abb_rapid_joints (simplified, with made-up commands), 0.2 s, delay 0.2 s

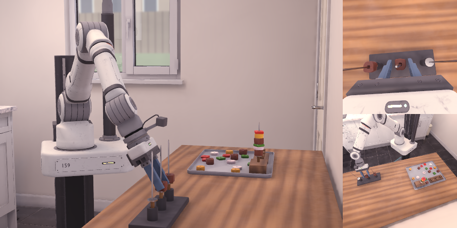R joints -8 45 83 39 40 98, 729 187 88, 23 44 -87, 88 -47 0, 44. Torso joints 510. Base. Camera 1973 -102 432, -96 25 -12, 25 97 0
MoveAbsJ [-8.2,45.4,83.3,38.9,39.7,98.3], v10, fine, tool0;
g_MoveTo 43.6;
Set_torso [509.9];
Set_base [0.0,0.0,0.0];

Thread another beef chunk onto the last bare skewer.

MoveAbsJ [-5.5,40.7,88.7,39.6,41.0,94.2], v200, fine, tool0;
Set_base [0.3,0.0,0.0];
